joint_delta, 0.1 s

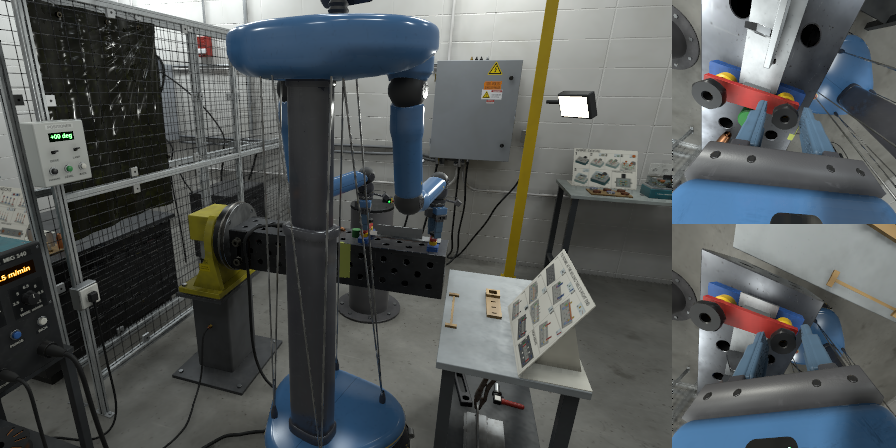R joints -1 6 93 0 -99 -136, 471 -213 224, 0 -1 -100, -69 -72 1, 47. L joints -23 -1 101 0 -100 136, 400 80 224, 0 0 -100, -92 -40 0, 47. Torso joints 830. Base. Camera -1107 -709 791, 81 50 -31, 53 -85 1

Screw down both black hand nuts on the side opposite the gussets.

R500501499501498764460 L499502498500500234460 B500500500
